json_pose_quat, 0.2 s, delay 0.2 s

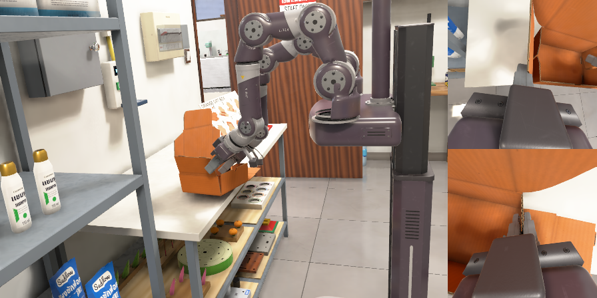R 538 -140 816, 70 19 -68, 24 -97 -2, 10. L 465 160 926, 72 -15 -68, -19 -98 1, 0. Base. Camera -30 1336 1339, 34 -90 -27, -94 -33 -9
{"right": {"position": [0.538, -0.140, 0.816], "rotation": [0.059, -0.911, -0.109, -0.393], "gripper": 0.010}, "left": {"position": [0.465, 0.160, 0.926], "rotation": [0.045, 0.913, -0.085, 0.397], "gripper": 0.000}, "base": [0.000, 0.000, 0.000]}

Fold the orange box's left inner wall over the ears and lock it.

{"right": {"position": [0.535, -0.136, 0.814], "rotation": [0.059, -0.907, -0.128, -0.397], "gripper": 0.000}, "left": {"position": [0.468, 0.176, 0.913], "rotation": [0.068, 0.900, -0.142, 0.407], "gripper": 0.005}}
